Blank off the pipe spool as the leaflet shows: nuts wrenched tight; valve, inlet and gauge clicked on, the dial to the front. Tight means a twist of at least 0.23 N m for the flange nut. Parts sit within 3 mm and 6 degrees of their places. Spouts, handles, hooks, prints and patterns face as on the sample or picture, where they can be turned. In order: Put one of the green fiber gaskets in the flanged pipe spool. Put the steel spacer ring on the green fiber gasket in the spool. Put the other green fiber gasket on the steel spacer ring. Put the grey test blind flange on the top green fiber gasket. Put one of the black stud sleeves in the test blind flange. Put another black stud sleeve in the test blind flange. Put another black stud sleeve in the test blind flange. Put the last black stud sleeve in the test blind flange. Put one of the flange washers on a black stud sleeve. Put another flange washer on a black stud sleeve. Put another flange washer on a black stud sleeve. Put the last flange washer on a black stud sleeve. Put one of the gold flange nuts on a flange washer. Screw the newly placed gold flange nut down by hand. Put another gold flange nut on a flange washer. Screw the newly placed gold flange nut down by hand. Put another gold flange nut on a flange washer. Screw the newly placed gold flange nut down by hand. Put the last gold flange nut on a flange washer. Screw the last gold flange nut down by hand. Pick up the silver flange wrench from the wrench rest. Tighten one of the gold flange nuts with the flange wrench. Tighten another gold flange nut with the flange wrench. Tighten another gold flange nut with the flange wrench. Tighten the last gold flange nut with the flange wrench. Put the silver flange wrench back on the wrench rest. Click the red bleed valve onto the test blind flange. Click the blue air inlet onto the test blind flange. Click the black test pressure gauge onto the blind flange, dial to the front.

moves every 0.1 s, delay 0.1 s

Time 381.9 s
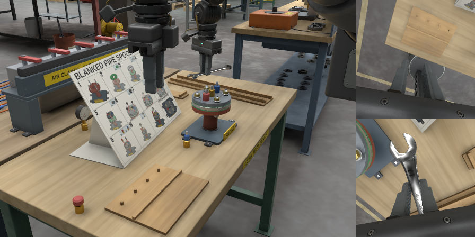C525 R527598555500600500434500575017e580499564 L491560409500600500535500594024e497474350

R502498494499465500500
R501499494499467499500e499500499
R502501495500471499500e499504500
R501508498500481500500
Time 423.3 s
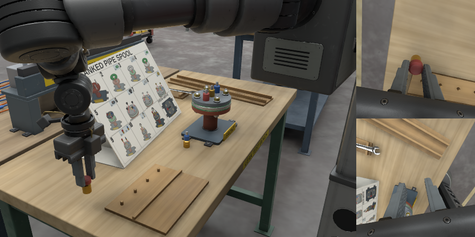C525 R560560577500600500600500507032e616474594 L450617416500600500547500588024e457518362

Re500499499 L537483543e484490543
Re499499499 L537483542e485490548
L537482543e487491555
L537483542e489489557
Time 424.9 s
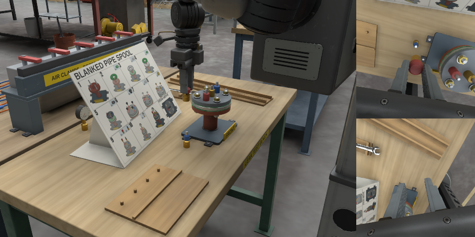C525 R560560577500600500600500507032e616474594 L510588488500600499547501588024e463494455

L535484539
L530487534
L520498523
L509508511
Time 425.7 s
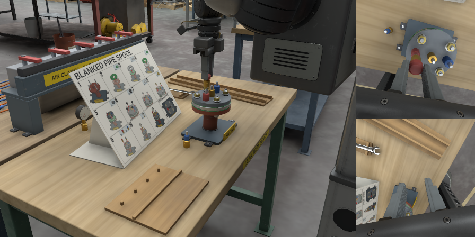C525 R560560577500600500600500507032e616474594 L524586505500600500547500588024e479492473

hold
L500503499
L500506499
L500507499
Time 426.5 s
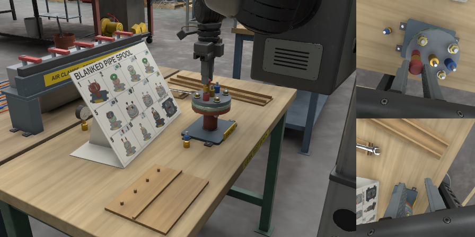C525 R560560577500600500600500507032e617474594 L524589505500600500547500588024e479494474

hold
hold
hold
L501495499
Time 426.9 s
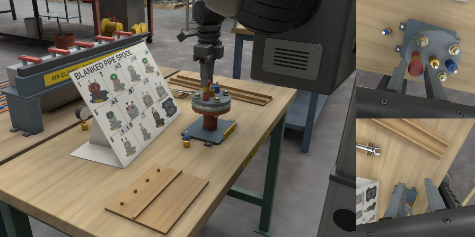C525 R560560577500600500600500507032e617474594 L524591505500600500547500588032e479496474

L500491499
L499490500
L499491501
hold
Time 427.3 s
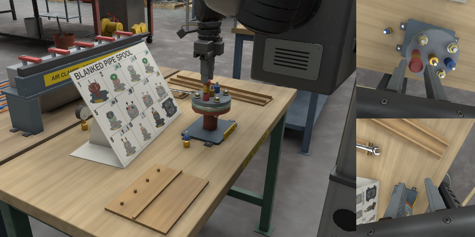C525 R560560577500600500600500507032e617474594 L524588505500600500547500588032e479494474

L500498500
hold
L500499499500500500475
hold
hold
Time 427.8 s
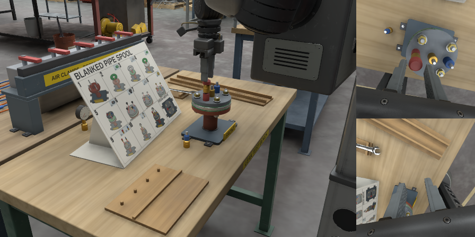C525 R560560577500600500600500507032e617474594 L524586505500600500547500588031e479493473

hold
hold
hold
L500502500
L500505500
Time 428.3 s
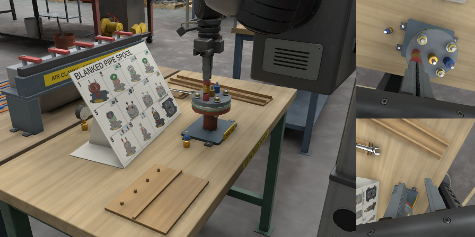C525 R560560577500600500600500507032e617474594 L524586505500600500547500588003e479492473

L500508500
L500510500
L500513499
L500512500
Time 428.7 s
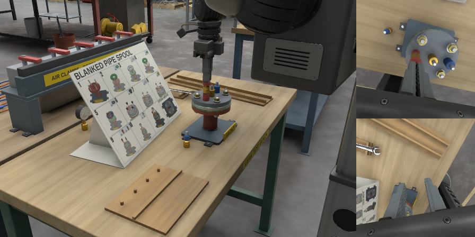C525 R560560577500600500600500507032e616474594 L524588505500600500547500588003e479494474

L500513499
L500515499
hold
hold
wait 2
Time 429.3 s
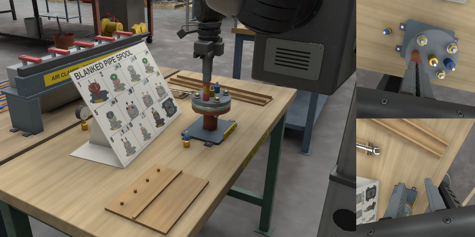C525 R560560577500600500600500507032e616474594 L524588505500600500547500588003e478494474

L500510499
L500505499499500499528
L500500499
L500497499500500500500
L500496500
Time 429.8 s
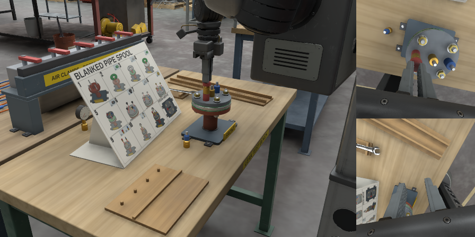C525 R560560578500600500600500507032e617474594 L524588505500600500547500588016e478494473

L501498500
L501504500
L500508500
L499509500e501504502
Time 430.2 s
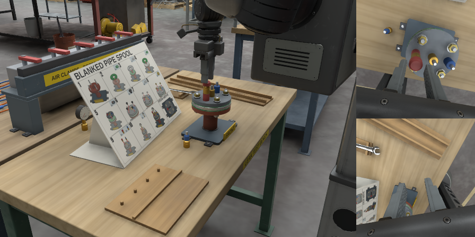C525 R560560577500600500600500507032e617474594 L524588505500600500547500588031e478494474

L499508500
hold
L501502499
hold
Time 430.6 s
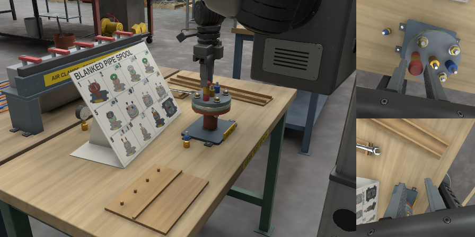C525 R560560577500600500600500507032e617474594 L524591505500600500547500588031e479496474

L500500500500500500497
L500500500500500500496
hold
L500500499500500500497
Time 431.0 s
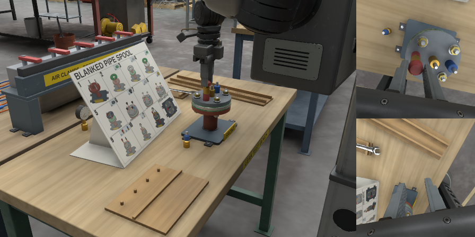C525 R560560577500600500600500507032e617474594 L524591505500600500547500588027e479496474

L500500500
L500500500500500500497
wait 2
L500499500500500500496
L500497500500500500509
L500496500
L500494500
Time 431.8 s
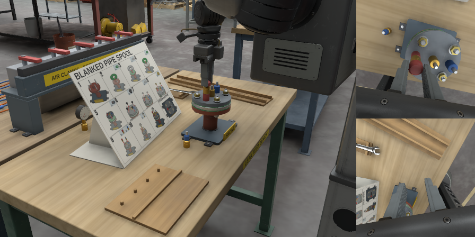C525 R560560578500600500600500507032e617474594 L524591505500600500547500588024e479496474

L500494500500500500509
hold
hold
hold
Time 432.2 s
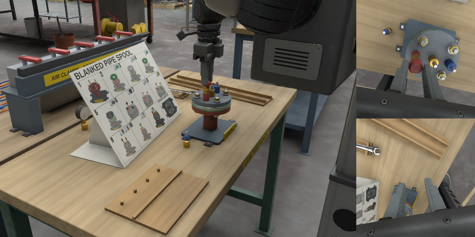C525 R560560577500600500600500507032e617474594 L524590505500600500547500588025e479495474

hold
hold
L500499499500500500512
hold
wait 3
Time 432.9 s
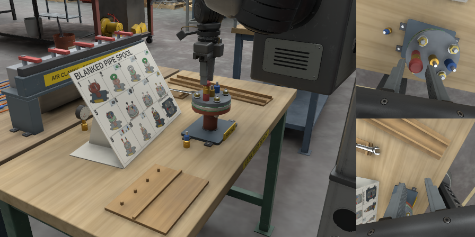C525 R560560577500600500600500507032e617474594 L524589505500600500547500588037e479494474

hold
L499496501500499500497
L498488501500498500500
L493488503500493500500
L485497505500484500497
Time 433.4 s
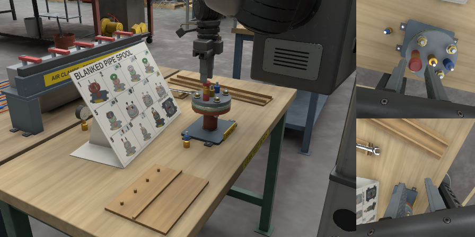C525 R560560578500600500600500507032e617474594 L523586506500600500545500589034e478493473

L478510504500475500500
L475518501500469500500
L477521494500466500500
L482521485500466500500e483517487
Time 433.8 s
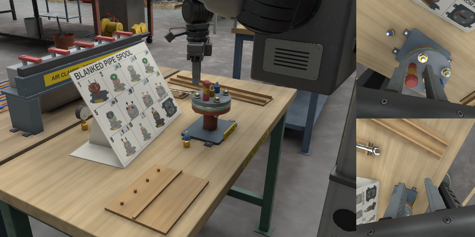C525 R560560577500600500600500507032e617474594 L515591506500600500510500599031e474496470

L487521476500465500500
L491521469500465501500
L493522466500466501500
L494523466500467500500
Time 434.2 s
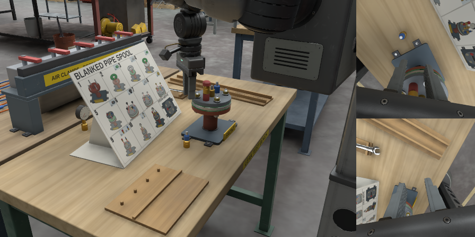C525 R560560577500600500600500507032e617474594 L510600496500600500461500592031e467504464

L495525473500474500500
L496530483500484500500
L499532492500493500500
L500529497e500522500
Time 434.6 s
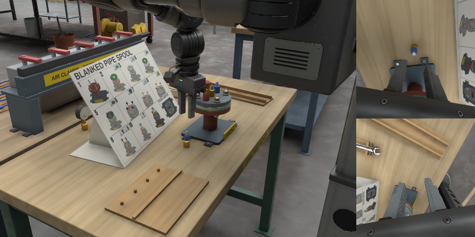C525 R560560577500600500600500507032e617474594 L508611486500600500434500575031e462515458

L500520500
L500509500
hold
hold
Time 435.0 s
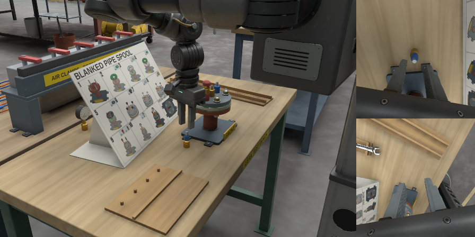C525 R560560578500600500600500507032e617474594 L508618486500600500434500575031e462522458

L500500500
L500500500500499500500
L500502500500495500500
L500505499500491500500
L500508499500488500500
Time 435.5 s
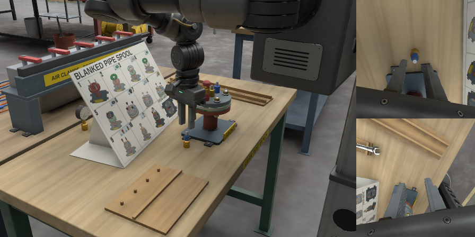C525 R560560577500600500600500507032e617474594 L508618486500600500432500573031e462522458

L500511498500488500500
L500517499500493500500
L501522499500497500500
L501520500
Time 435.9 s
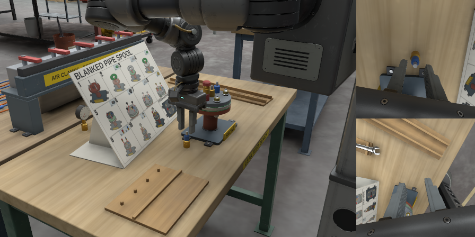C525 R560560577500600500600500507032e617474594 L508623486500600500422500562031e462527457

L500514500
L499507500
hold
hold
